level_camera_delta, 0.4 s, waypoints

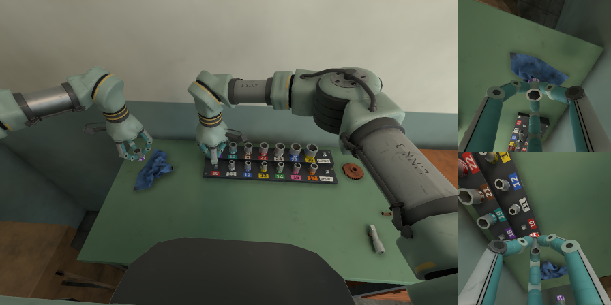R -47 519 410, 0 100 -1, -80 0 -60, 9, tips 0 -11 145, 11 7 145, -12 8 145. L -297 518 427, 0 100 0, -69 0 73, 19, tips 0 16 145, 15 -9 145, -16 -9 145. Base. Camera 645, 0 78 63, 100 0 0

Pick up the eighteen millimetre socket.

R503537524496500505520t499518490i460484461m540480456 L499500499500500500486t499478487i472516480m529518478 B500500500
